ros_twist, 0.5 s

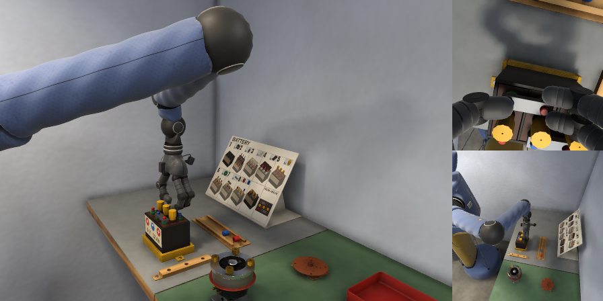R 645 -256 128, -3 1 -100, -14 -99 -1, 32, tips 0 -27 156, 15 24 158, -15 31 161. Base. Camera -53 -1042 558, 76 61 -23, 63 -78 1

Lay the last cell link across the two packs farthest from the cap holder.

twist: {linear: {x: 0.000, y: -0.001, z: -0.001}, angular: {x: 0.00, y: 0.00, z: 0.00}}
gripper: {position: 0.042}
thumb: {thumb_x: 0.000, thumb_y: -0.014, thumb_z: 0.004}
index: {index_x: 0.000, index_y: 0.013, index_z: 0.004}
middle: {middle_x: 0.000, middle_y: 0.009, middle_z: 0.002}
cmd_vel: {linear: {x: 0.000, y: 0.000}, angular: {z: 0.000}}
